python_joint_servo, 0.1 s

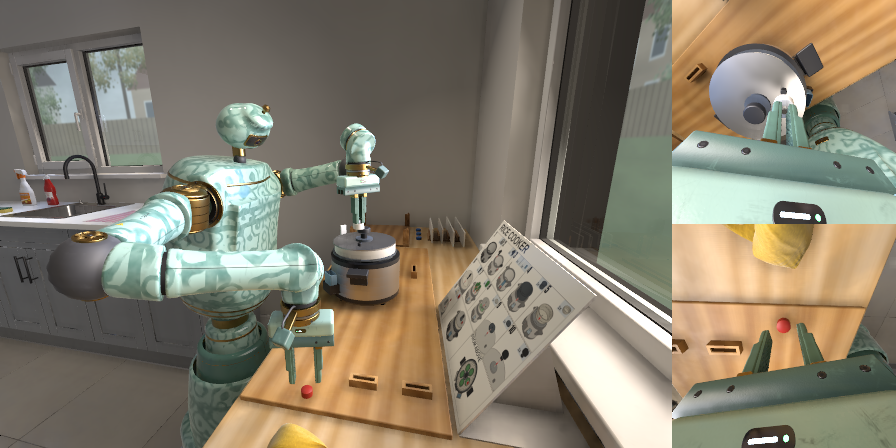R joints 90 77 -89 113 -126 98 81, 434 -397 57, 0 0 -100, -97 -26 0, 36. L joints 111 5 -75 84 149 -137 -95, 471 -25 267, 0 0 -100, -74 -67 0, 8. Torso joints 252. Base. Camera 615 -840 457, -24 94 -24, 97 24 -3
right.servo_j([1.573, 1.351, -1.557, 1.974, -2.206, 1.708, 1.419])
right.gripper.move(0.036)
left.servo_j([1.931, 0.093, -1.301, 1.467, 2.602, -2.384, -1.660])
left.gripper.move(0.008)
torso.move(0.252)
base.move(0.000, 0.000, 0.000)

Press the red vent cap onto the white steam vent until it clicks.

right.servo_j([1.572, 1.352, -1.557, 1.973, -2.203, 1.705, 1.418])
left.servo_j([1.889, 0.094, -1.291, 1.487, 2.548, -2.365, -1.668])
left.gripper.move(0.000)
